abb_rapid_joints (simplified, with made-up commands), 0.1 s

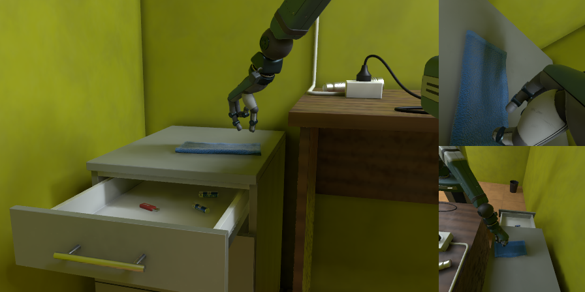R joints -49 61 72 12 -17, 521 539 181, 13 -11 -98, 46 89 -4, 15, tips 15 26 124, 15 68 125, 7 43 73. Torso joints 476. Camera -507 321 361, 94 26 -22, 27 -96 0
MoveAbsJ [-49.0,60.6,71.6,11.7,-16.8], v10, fine, tool0;
g_MoveTo 14.7;
Set_thumb [15.3,26.0,124.2];
Set_index [15.5,68.0,125.3];
Set_middle [6.6,43.3,73.0];
Set_torso [475.9];

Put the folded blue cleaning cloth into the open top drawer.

MoveAbsJ [-49.7,58.4,76.7,5.4,-23.5], v300, fine, tool0;
g_MoveTo 15.8;
Set_thumb [15.3,25.4,124.2];
Set_index [15.3,68.6,125.2];
Set_middle [6.6,43.2,74.4];
